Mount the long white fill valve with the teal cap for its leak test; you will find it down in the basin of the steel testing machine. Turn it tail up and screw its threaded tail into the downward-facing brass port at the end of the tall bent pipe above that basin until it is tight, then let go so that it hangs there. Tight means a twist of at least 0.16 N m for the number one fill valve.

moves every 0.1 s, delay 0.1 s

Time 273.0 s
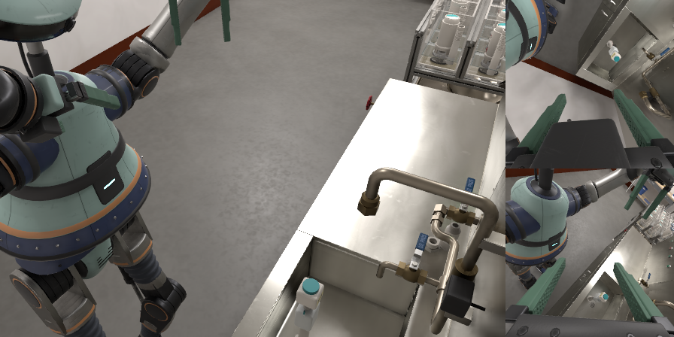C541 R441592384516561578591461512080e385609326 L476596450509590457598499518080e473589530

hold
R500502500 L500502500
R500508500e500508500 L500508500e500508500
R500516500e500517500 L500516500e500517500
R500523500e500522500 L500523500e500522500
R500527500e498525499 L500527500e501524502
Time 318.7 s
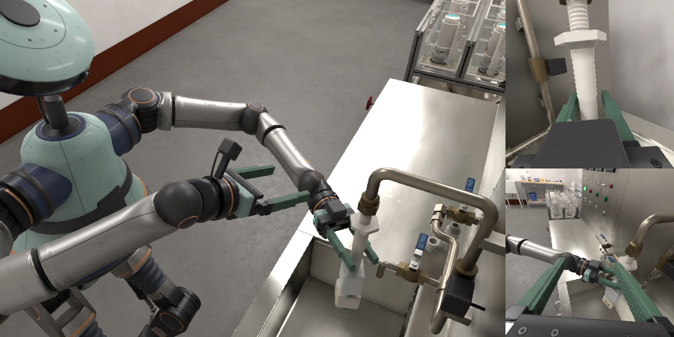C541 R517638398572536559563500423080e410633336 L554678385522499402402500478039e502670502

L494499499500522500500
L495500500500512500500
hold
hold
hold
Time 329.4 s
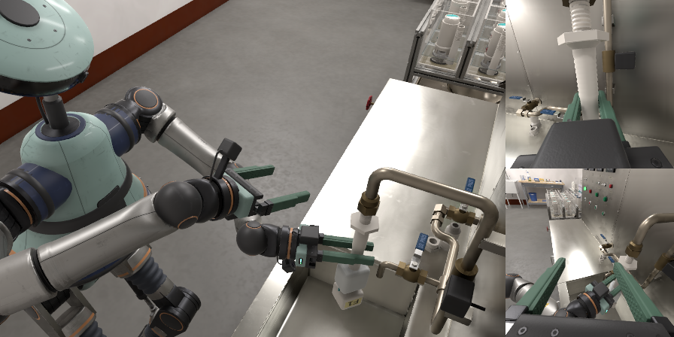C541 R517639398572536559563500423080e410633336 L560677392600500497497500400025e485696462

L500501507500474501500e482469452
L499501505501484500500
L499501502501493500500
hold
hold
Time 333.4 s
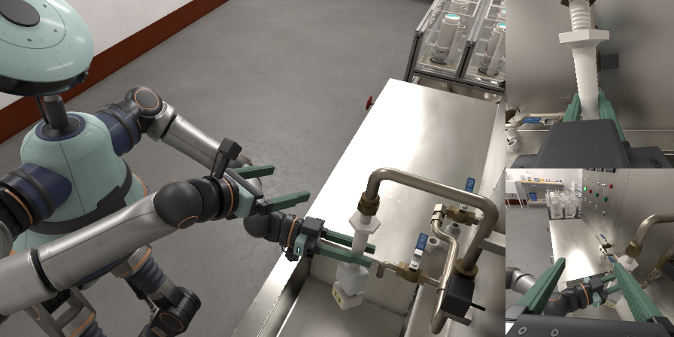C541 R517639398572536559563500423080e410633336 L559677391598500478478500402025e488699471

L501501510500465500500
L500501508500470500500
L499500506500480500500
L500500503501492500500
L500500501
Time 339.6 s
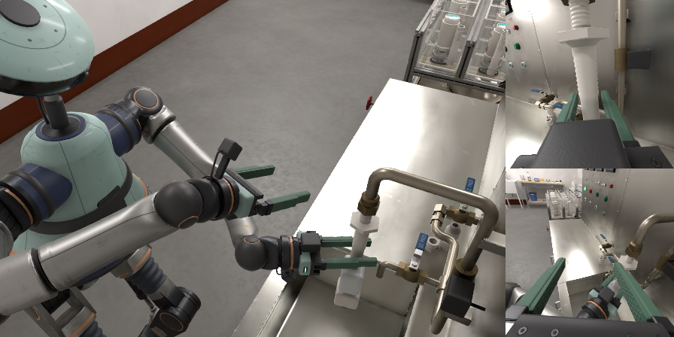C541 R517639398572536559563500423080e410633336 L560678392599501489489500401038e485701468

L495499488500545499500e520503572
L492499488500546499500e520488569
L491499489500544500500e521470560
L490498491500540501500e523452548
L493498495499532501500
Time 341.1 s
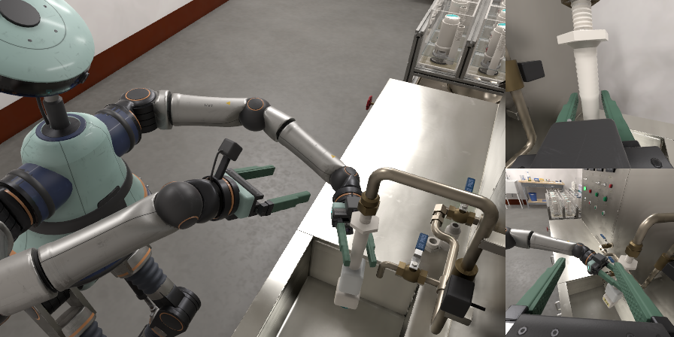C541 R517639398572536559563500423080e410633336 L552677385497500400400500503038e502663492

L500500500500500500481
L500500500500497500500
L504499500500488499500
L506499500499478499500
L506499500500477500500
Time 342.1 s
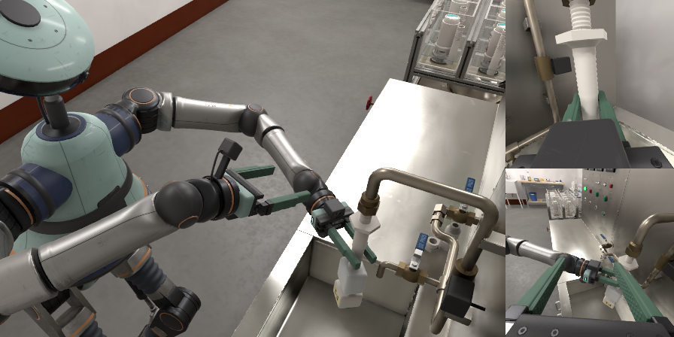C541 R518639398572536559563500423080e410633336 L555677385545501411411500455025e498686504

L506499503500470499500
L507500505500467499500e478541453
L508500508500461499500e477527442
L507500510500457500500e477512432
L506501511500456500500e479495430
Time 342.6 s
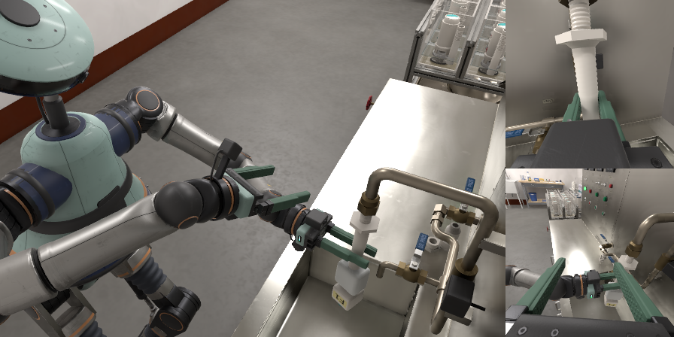C541 R517639398572536559563500423080e410633336 L559677389588500453453500412025e486705477

L504501512500457500500
L502500510500465500500
L500500508500472500500
L500500506501479500500
L499500503501489500500
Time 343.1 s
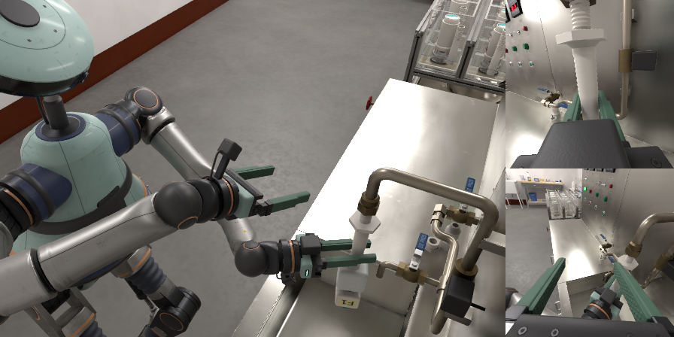C541 R517639398572536559563500423080e410633336 L559677394598500518518499402025e477691448

L500500501
hold
hold
L500500500500501500513
L500500499500503500500
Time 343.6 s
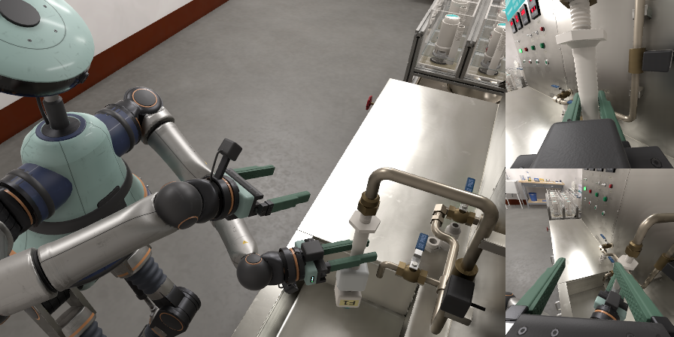C541 R517639398572536559563500423080e410633336 L559677394597500524524499403030e476690446

L501501496501512500500
L502501494501521500500
L501501493500529500500
L499499490500536500500e518527558
L498499489500541500500e520518566
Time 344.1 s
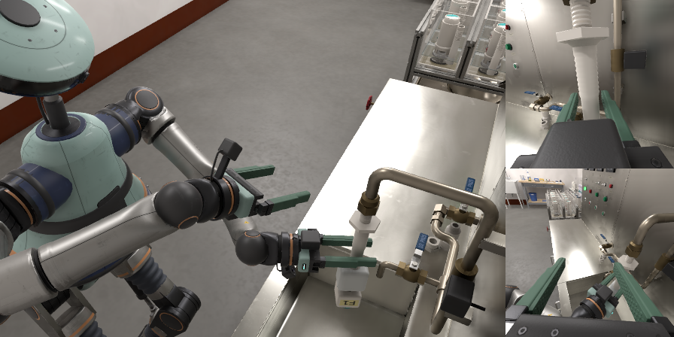C541 R517639398572536559563500423080e410633336 L560677391598500481481500402038e483704467

L495500487500544500500e521504569
L492499488500545500500e524487569
L490498489500542499500e528464563
L491499491500539500500e529445553
L494500496500531501500e523440536
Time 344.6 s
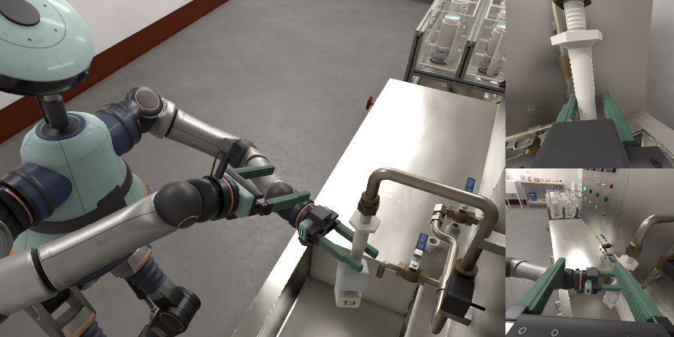C541 R517639398572536559563500423080e410633336 L555678385557500418418501443039e496693500

L497498499499524501500
L497499499499520501500
L498499501500519501500e509450495
L497498501500521500500
L494501499501524500500e503480475
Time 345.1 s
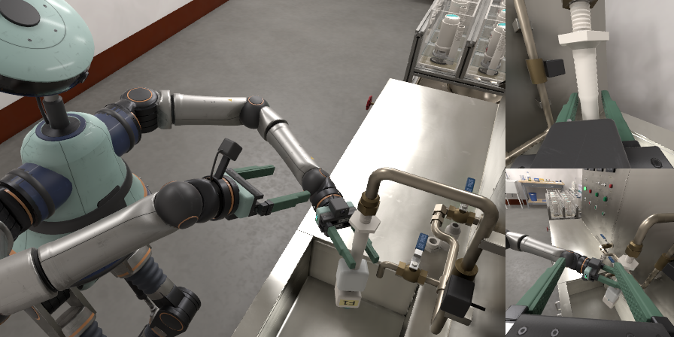C541 R517639398572536559563500423080e410633336 L554676385520499402402500480038e502666502

L492502498501525500500e502493465
L493503499501517501500
hold
L499499501500501500500
L500500500
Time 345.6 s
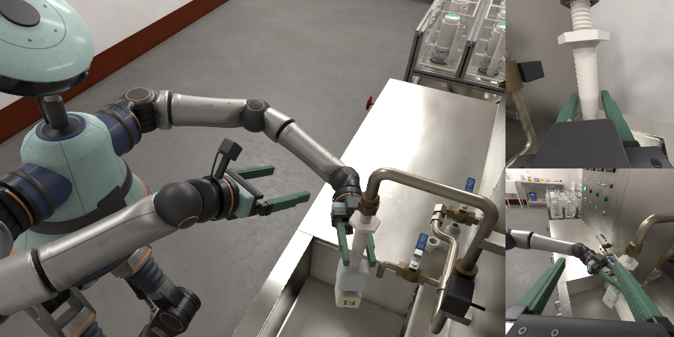C541 R517638398572536559563500423080e410633336 L552677385496500400400500504038e502664493

hold
L500501499500500500481
L500500500
L500500500500498500500
L503499500500489500500
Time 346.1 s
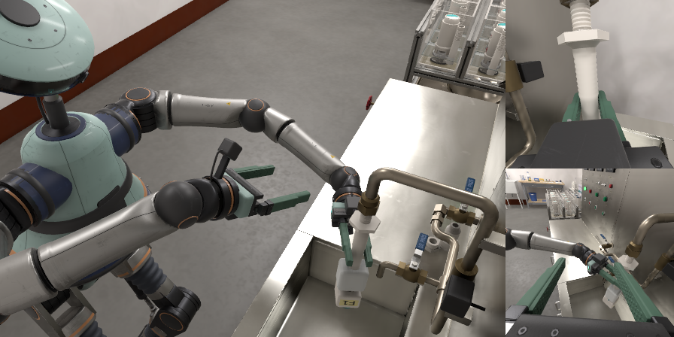C541 R517639398572536559563500423080e410633336 L552677385497500400400500503026e502664492

L506499500500480500500
L506499501500476500500
L506499501499478499490
L504500500500480499500
L503500500500480500500
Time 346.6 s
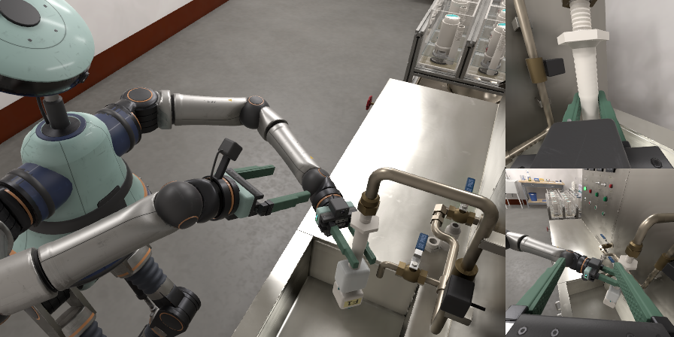C541 R517639398572536559563500423080e410633336 L554677385532500405405500468025e501670504

L504500501500479499500
L505500502500475499500e483554476
L506500504500468499500e480548463
L508501506500462499500e478540449
L508501509500458500500e477526436
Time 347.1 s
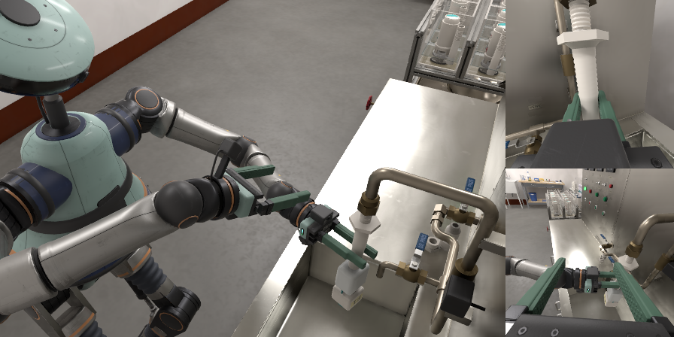C541 R517639398572536559563500423080e410633336 L558677387578500437437500422025e491701490

L507501511500455500500e478509429
L505501511500457500500e480491430
L503501511500459500500
L501501509500467500500
L500501507501474500500
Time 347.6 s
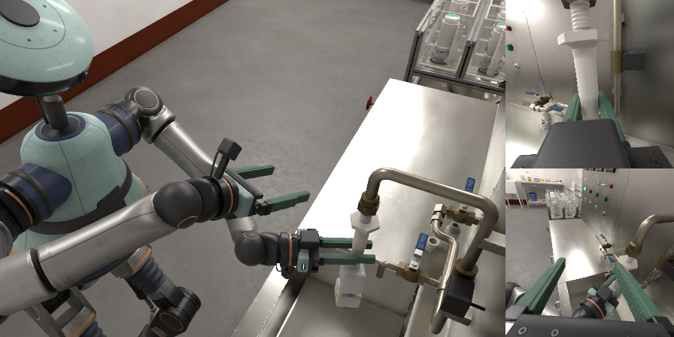C541 R517638398572536559563500423080e410633336 L560677392600500503503499400025e482699460

L500501505501482500500
L500501502
hold
hold
L500501500500500501513
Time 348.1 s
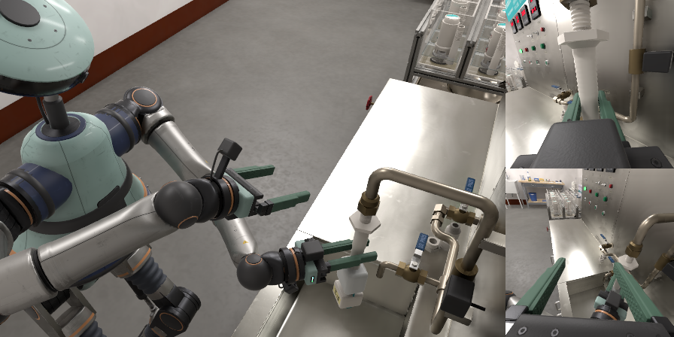C541 R517639398572536559563500423080e410633336 L559677394597500524524499403025e477689446

hold
L501501499501503500500
L501500496501512500500
L501500495500521500500
L501499493499529500500e518531550
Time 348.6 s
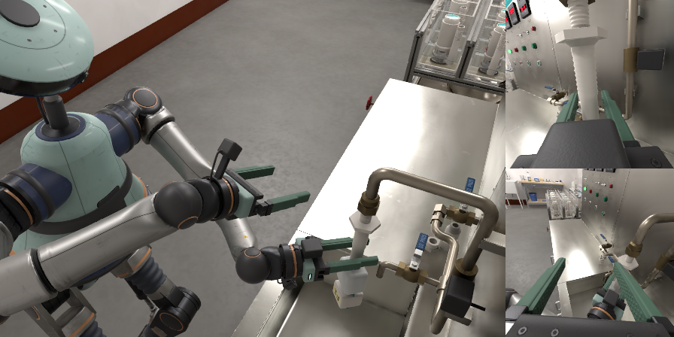C541 R517639398572536559563500423080e410633336 L560677393600501507507500400038e480696455

L500499491500536500500e519526560
L498499489500541500500e519517567
L495499488500545499500e521504571
L492499488500545499500e522488568
L491498489500541500500e525466560
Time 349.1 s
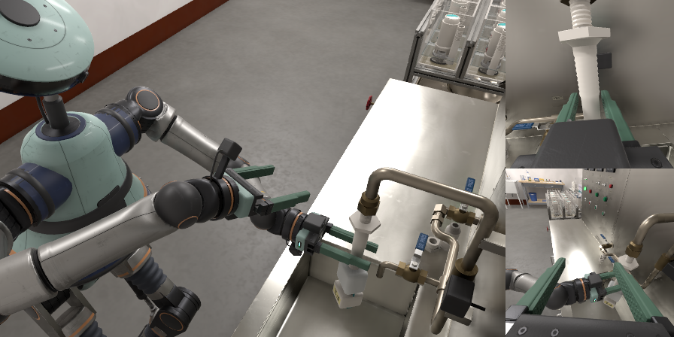C541 R517639398572536559563500423080e410633336 L558678387578500437437501422038e491702490

L491497491499538500500e526446549
L493499496499533501500
L496499499500525501500
L498498500500522501500
L497499500500522501500e508453492
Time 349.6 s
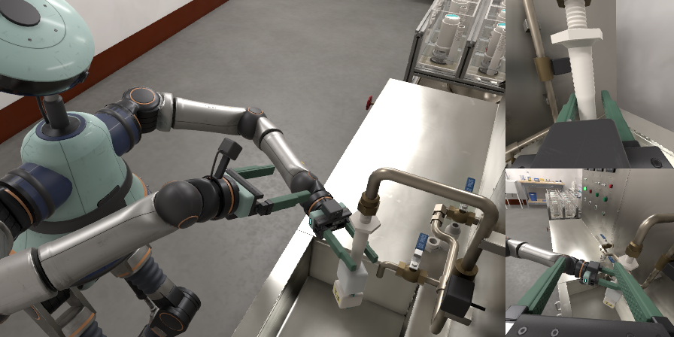C541 R517639398572536559563500423080e410633336 L554677385532500405405500468038e501673505

L496499500500523500500
L493502498501524500500
L493500499501523500500
L494501499500514500500
L497501500500505500500
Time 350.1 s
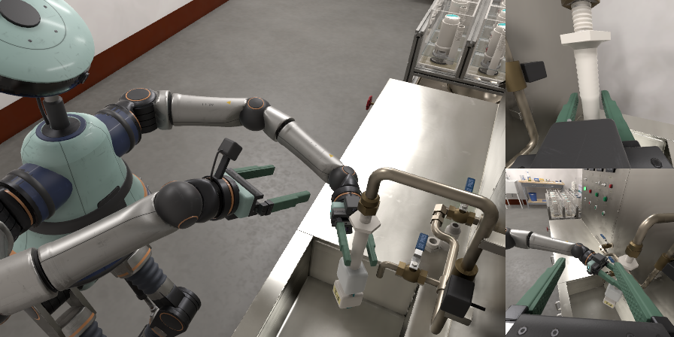C541 R517639398572536559563500423080e410633336 L552677385495500400400500505038e502664492

hold
hold
L500500500500500500479
hold
hold
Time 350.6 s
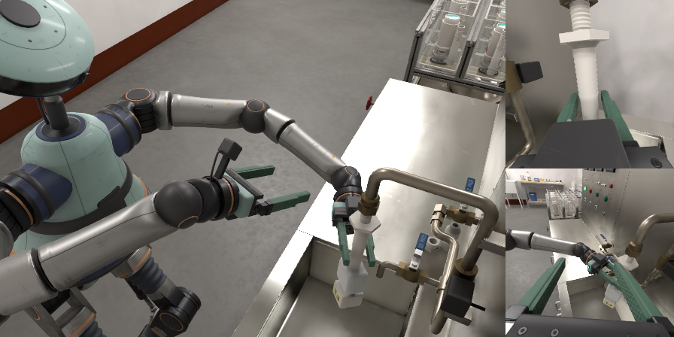C541 R517639398572536559563500423080e410633336 L551677385495500400400500505028e502664492

hold
hold
hold
L501500499500498500500
L503500499500489500500
L506499499500480500500
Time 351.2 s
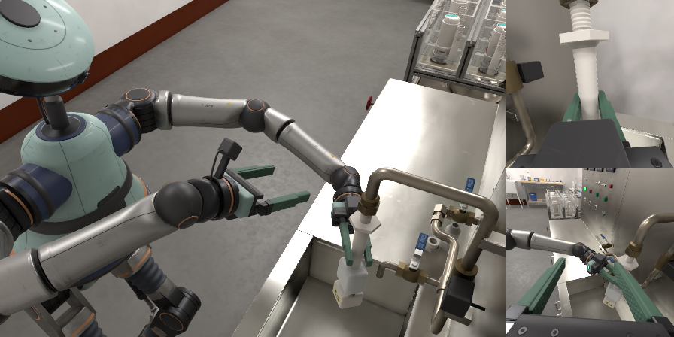C541 R517638398572536559563500423080e410633336 L552677385502500400400500498025e502664495

L506499500499477500500
L506499500499479500500
L504500500500480500500
L504500500500481500500
L504500500500480500500e489551492
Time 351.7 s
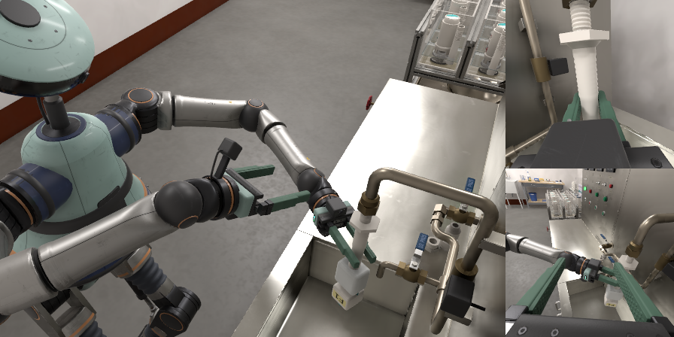C541 R517639398572536559563500423080e410633336 L555677385538500407407500462025e501673505

L505500501500475499500e484555478
L507500503500468499500e480554464
L508500505500464499500e479543451
L508501508500458500500e478529438
L508501510500456500500e479511430
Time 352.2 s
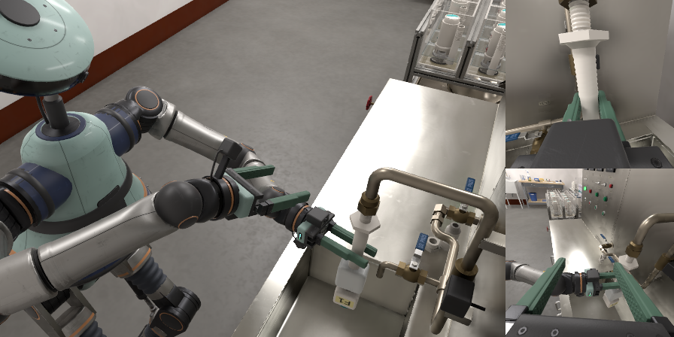C541 R517639398572536559563500423080e410633336 L558677388581500441441500419025e492700491

L506501511500457500500e480494430
L504501511500460500500e481480433
L502501510500465500500
L500501508500472500500
L499501506500478500490
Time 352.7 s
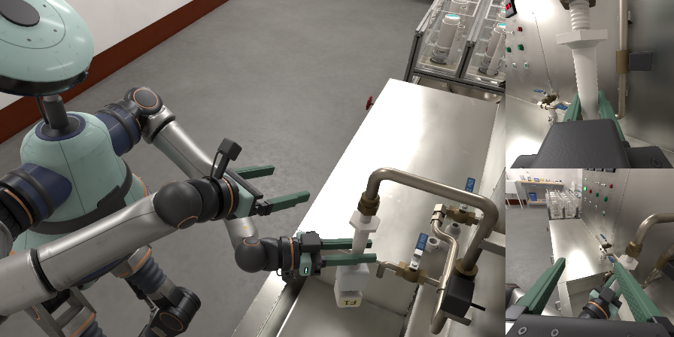C541 R517639398572536559563500423080e410633336 L560677393599500514514500401025e480693452

L499501503500488500500
hold
L499501500500498501500
L499501500
hold
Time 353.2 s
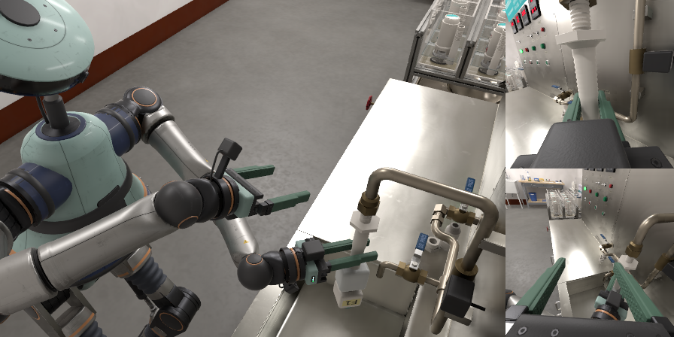C541 R517639398572536559563500423080e410633336 L560677394597500524524500403025e477688446

hold
L499501500500499500540
L499501500500499500540
L499501500500499500540
L500499500500499500540
L500499500500500500536
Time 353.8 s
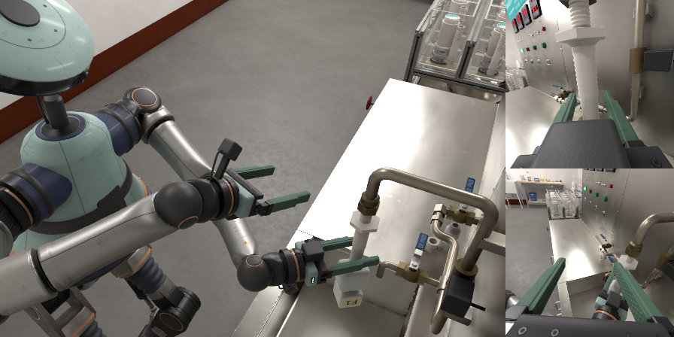C541 R517639398572536559563500423080e410633336 L559677394597500525525500403053e477687446

hold
hold
hold
hold
hold
L497500499500501500500
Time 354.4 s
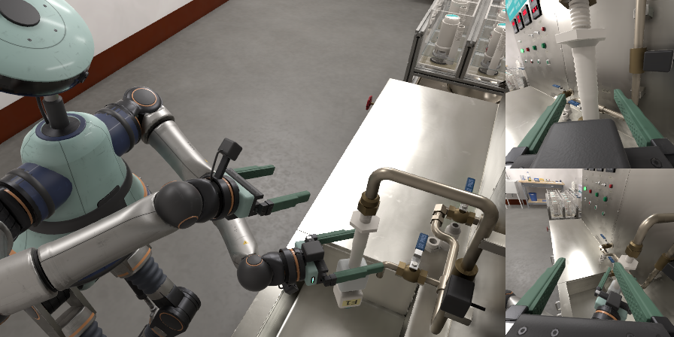C541 R517639398572536559563500423080e410633336 L559677394597500525525500403080e477688446

L486500495500505500500
L474500491500510500500
L466500491500516500500
L464500493500520500500
L468500497500523500500e507530539
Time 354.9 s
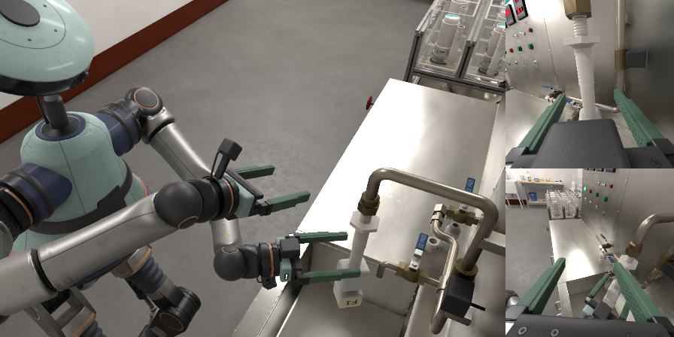C541 R517639398572536559564500423080e410633336 L547677391600501506506500400080e477697453

L473499501500524500500e509524543
L475500503500525500500e509521546
L477500503500524499500e508516545
L481499503500520499500
L486499503500515500500
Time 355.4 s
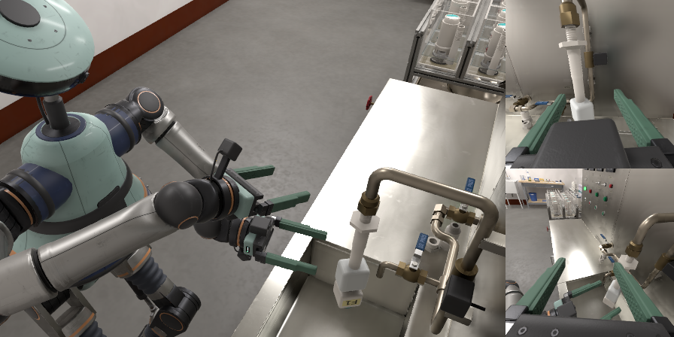C541 R517639398572536559563500423080e410633336 L532677392592500460460500408080e482711479

L493500501500508500500
L498500500
hold
hold
hold
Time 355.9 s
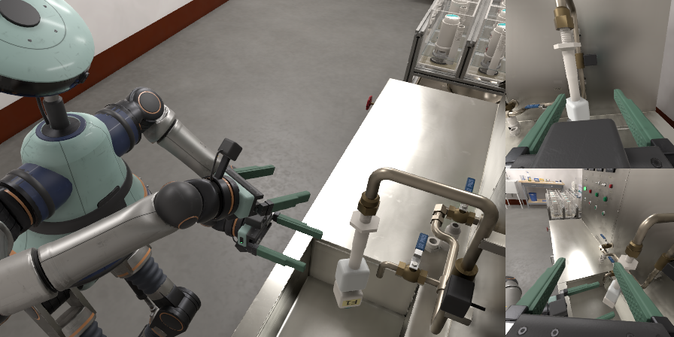C541 R517639398572536559563500423080e410633336 L530677392589500454454500411080e482712483

hold
hold
hold
hold
hold
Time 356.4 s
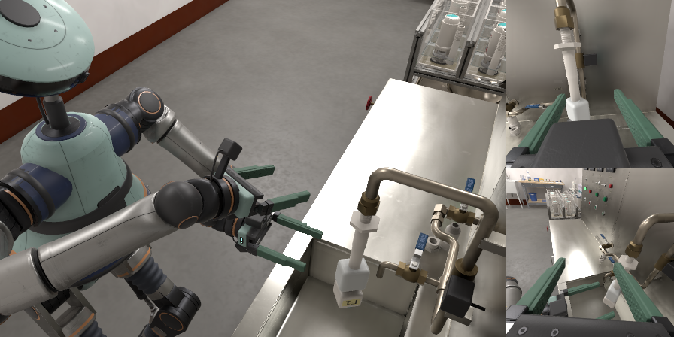C541 R517639398572536559563500423080e410633336 L530677392589500454454500411080e482712483

done
